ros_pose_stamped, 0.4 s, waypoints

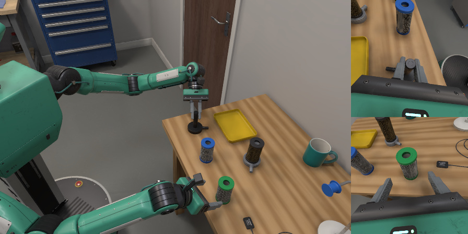R 766 216 90, 39 72 -57, 89 -47 1, 85. L 541 530 85, 40 -63 -67, -84 -54 0, 20. Camera 918 -239 868, -39 62 -68, 85 53 0
right_pose: {position: {x: 0.7663, y: 0.2162, z: 0.0896}, orientation: {x: -0.758, y: -0.460, z: -0.398, w: 0.236}}
right_gripper: {position: 0.0850}
left_pose: {position: {x: 0.5410, y: 0.5302, z: 0.0853}, orientation: {x: 0.802, y: -0.437, z: 0.357, w: 0.196}}
left_gripper: {position: 0.0202}

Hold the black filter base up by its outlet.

right_pose: {position: {x: 0.7662, y: 0.2164, z: 0.0896}, orientation: {x: -0.758, y: -0.460, z: -0.398, w: 0.236}}
left_pose: {position: {x: 0.5416, y: 0.5305, z: 0.0935}, orientation: {x: 0.823, y: -0.397, z: 0.365, w: 0.179}}
left_gripper: {position: 0.0000}
